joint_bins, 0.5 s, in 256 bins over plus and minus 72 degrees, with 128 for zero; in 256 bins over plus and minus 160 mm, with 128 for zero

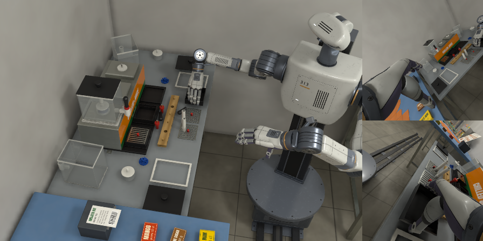R joints -44 14 82 98 83 -98 -82, 44 -578 33, 0 1 -100, 94 34 0, 96, tips 17 -19 119, 21 109 123, 4 102 125, -13 102 122, -28 100 105. L joints 85 7 -42 69 97 -82 -30, 573 -88 458, 0 -36 -93, 0 93 -36, 96, tips 15 12 123, 21 -106 124, 4 -106 125, -13 -107 122, -28 -104 102. Torso joints 619. Base. Camera 1470 130 1527, -59 -34 -73, -50 87 1

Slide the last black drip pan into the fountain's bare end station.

127 129 130 130 130 126 131 251 126 128 128 128 128 128 128 128 128 128 128 128 128 132 126 128 128 128 128 128 128 128 255 128 128 128 128 128 128 128 128 128 128 128 128 128 128 128 128 128 128 128
